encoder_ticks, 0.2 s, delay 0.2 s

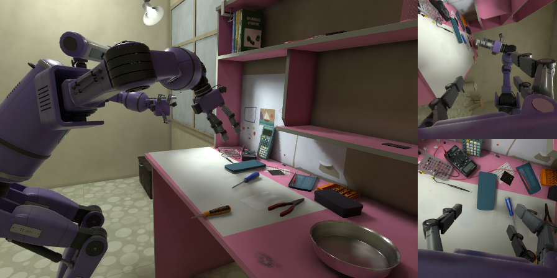R joints 131 104 -81 123 -99 76 53, 618 -321 152, 46 -10 -88, -7 -99 8, 110. L joints 68 95 -38 111 6 53 -13, 546 111 198, 0 -100 0, 0 0 100, 110. Torso joints 223. Camera 148 -1121 328, 44 87 -21, 89 -45 2
3534,3236,1125,3443,924,2915,2655,110,2820,3126,1619,3309,2121,2654,1895,110,223

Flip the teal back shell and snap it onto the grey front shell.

3538,3267,1140,3501,894,2914,2700,110,2820,3127,1619,3310,2121,2653,1895,110,223
